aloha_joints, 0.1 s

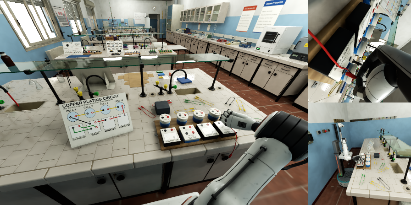R joints 68 38 91 51 92 126, 544 -506 1018, 88 -33 -33, 34 94 -4, 0, tips 24 57 155, 27 75 158, 9 61 106, -14 57 93, -31 56 85. Torso joints 516. Base. Camera 27 138 1599, 80 -15 -58, -18 -98 0
[1.190, 0.660, 1.595, 0.899, 1.605, 2.190, 0.00, 0.024, 0.057, 0.155, 0.027, 0.075, 0.158, 0.009, 0.061, 0.106, -0.014, 0.057, 0.093, -0.031, 0.056, 0.085, 0.516, 0.000, 0.000, 0.000]

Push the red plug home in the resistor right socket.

[1.191, 0.669, 1.596, 0.901, 1.603, 2.182, 0.00, 0.024, 0.062, 0.154, 0.028, 0.071, 0.156, 0.009, 0.062, 0.106, -0.014, 0.057, 0.093, -0.030, 0.056, 0.084, 0.516, 0.000, 0.000, 0.000]
